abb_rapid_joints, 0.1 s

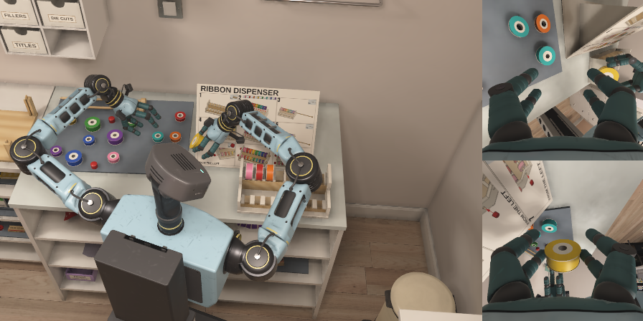R joints 109 14 -103 78 -48 60 45, 484 100 164, -8 54 -83, -99 -17 -1, 66, tips 19 -41 131, 19 41 131, -19 34 132, -19 -34 132. L joints 115 79 -104 97 -53 76 -62, 482 304 182, 19 -60 -78, 13 -77 62, 70, tips 19 43 131, 19 -43 131, -19 -43 131, -19 43 131. Torso joints 571. Base. Camera -611 -408 1544, 60 20 -77, 35 -94 2
T_ROB_R: MoveAbsJ [108.7,14.0,-102.8,78.0,-48.1,60.3,44.6], vmax, fine, tool0;
T_ROB_R: g_MoveTo 66.3;
T_ROB_R: Set_thumb [18.6,-41.4,131.0];
T_ROB_R: Set_index [18.6,41.1,131.0];
T_ROB_R: Set_middle [-18.6,34.2,131.5];
T_ROB_R: Set_ring [-18.6,-33.7,131.5];
T_ROB_L: MoveAbsJ [114.5,79.3,-104.4,97.4,-52.8,76.2,-62.4], vmax, fine, tool0;
T_ROB_L: g_MoveTo 69.9;
T_ROB_L: Set_thumb [19.2,43.0,130.7];
T_ROB_L: Set_index [18.6,-43.1,131.1];
T_ROB_L: Set_middle [-18.6,-43.2,131.2];
T_ROB_L: Set_ring [-18.6,43.1,130.8];
Set_torso [570.6];
Set_base [0.0,0.0,0.0];

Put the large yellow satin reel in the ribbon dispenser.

T_ROB_R: MoveAbsJ [112.7,20.1,-105.2,80.3,-50.3,69.2,41.5], vmax, fine, tool0;
T_ROB_R: g_MoveTo 66.7;
T_ROB_R: Set_thumb [18.6,-42.0,130.9];
T_ROB_R: Set_index [18.6,41.1,130.9];
T_ROB_R: Set_middle [-18.6,18.6,128.6];
T_ROB_R: Set_ring [-18.6,-17.9,128.5];
T_ROB_L: MoveAbsJ [114.2,80.3,-104.7,92.9,-63.8,78.0,-64.3], vmax, fine, tool0;
T_ROB_L: Set_thumb [19.1,43.2,130.7];
T_ROB_L: Set_index [18.6,-42.8,131.1];
T_ROB_L: Set_ring [-18.6,43.4,130.8];
Set_base [0.0,-0.1,0.0];
